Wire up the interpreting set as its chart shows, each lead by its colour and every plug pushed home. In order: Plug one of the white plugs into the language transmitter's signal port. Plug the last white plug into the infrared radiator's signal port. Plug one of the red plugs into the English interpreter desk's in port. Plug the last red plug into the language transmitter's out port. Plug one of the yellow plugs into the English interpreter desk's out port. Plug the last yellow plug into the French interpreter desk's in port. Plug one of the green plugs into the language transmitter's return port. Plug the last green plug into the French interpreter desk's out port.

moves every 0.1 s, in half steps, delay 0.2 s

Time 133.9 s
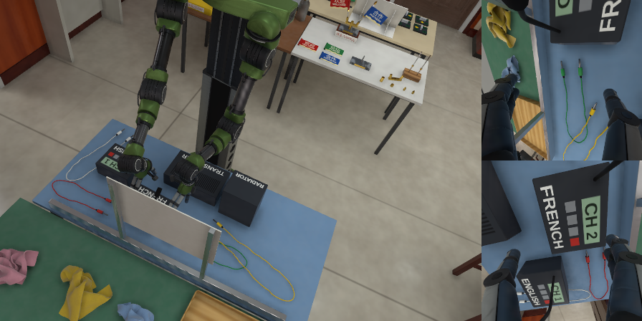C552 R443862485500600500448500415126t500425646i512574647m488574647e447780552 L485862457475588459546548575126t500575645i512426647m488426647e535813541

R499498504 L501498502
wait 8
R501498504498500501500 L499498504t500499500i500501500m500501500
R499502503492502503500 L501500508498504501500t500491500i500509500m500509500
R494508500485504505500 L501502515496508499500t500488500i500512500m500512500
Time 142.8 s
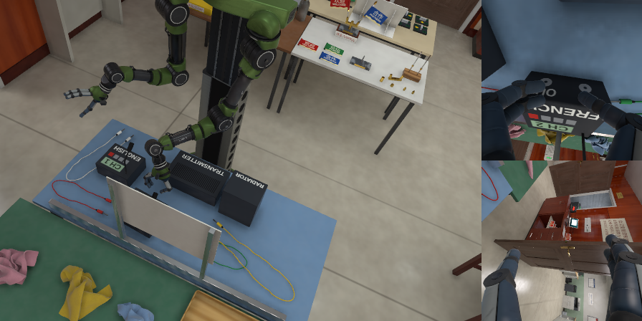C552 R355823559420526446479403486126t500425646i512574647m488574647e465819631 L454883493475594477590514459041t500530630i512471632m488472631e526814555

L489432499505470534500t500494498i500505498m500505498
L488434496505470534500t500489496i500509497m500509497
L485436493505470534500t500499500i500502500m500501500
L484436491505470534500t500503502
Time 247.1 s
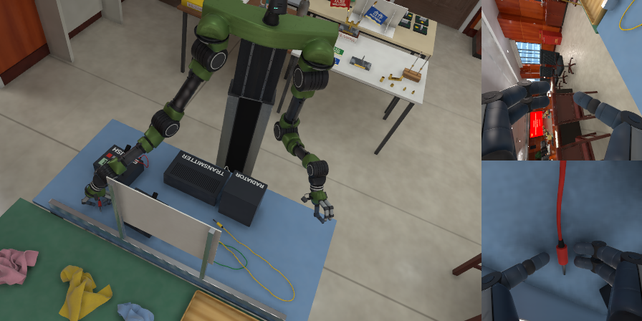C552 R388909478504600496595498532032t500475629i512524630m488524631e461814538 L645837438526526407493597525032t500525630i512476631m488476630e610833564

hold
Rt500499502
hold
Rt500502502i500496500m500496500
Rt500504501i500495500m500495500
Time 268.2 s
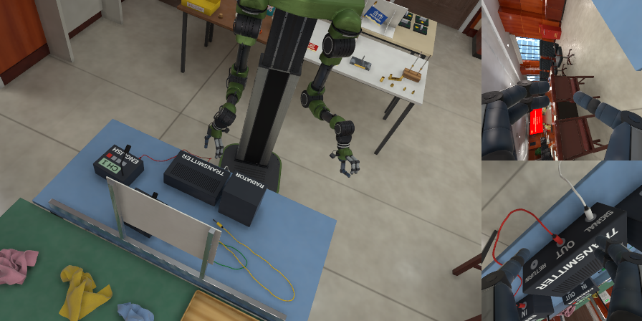C552 R520878556495589455549463421100t500441646i512558647m488558647e548833652 L689837504526526407493597525032t500525630i512476631m488476630e653833630

R506480494479550483500
R504482492481550481500
R505482490481550481500
R505480490481550481500
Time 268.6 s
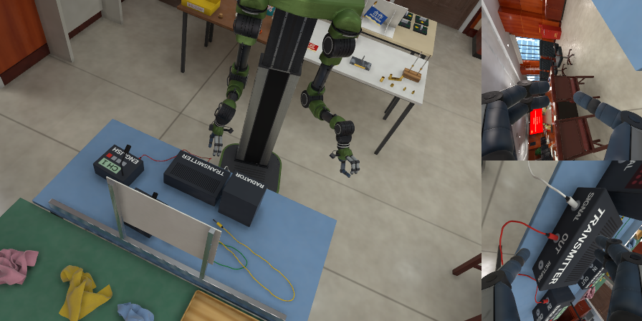C552 R521874555489584446519449416100t500441646i512558647m488558647e549832654 L689837504526526407493597525032t500525630i512476631m488476630e653833630

R505480490483550481500
R505482488485552479500
R505480486485552479500
R503480486487552479500
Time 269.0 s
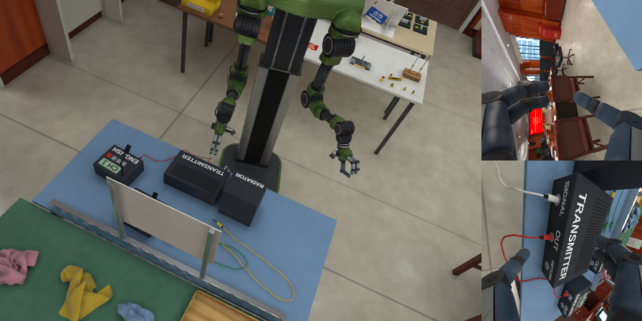C552 R522871553481580443487440421100t500441646i512558647m488558647e549832654 L689837504526526407493597525032t500525630i512476631m488476630e653833630

R503480486487550477500
R503480486489550477500
R503480484489550475500
R501480484491550475500
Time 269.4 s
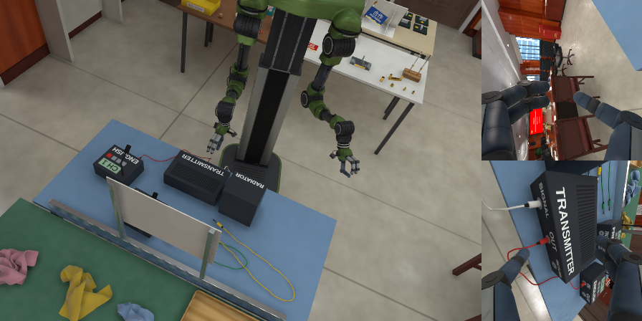C552 R522868550474578444455438435100t500441646i512558647m488558647e549833652 L689837504526526407493597525032t500525630i512476631m488476630e653833630

R501478482491550475500
R501478482491550475500
R501478484494552474500
R499478484494550474500
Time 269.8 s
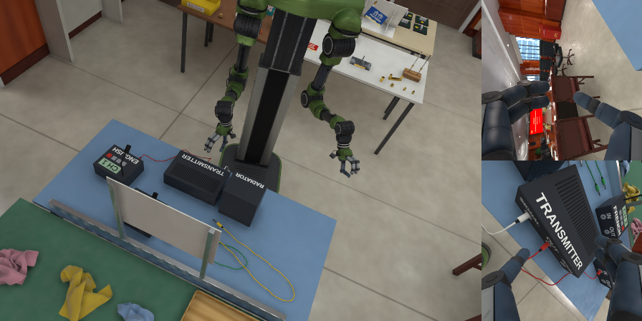C552 R522864547468580449430444456100t500441646i512558647m488558647e548833648 L689837504526526407493597525032t500525630i512476631m488476630e653833630

R499476482494550474500
R499476482496550472500
R499474482496550472500
R499474484496548470500
